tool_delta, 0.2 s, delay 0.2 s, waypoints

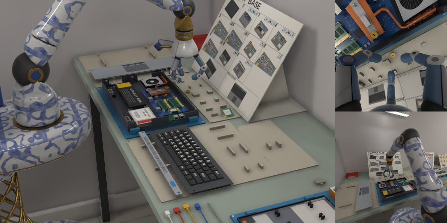R 34 787 1751, 0 100 0, 65 0 76, 46, tips 0 -31 133, 27 15 133, -27 15 133. Base. Camera 832, -1 46 89, 100 3 0

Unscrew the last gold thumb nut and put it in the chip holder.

R507487500500500580499t500501501i500500500m500500500 B500500500
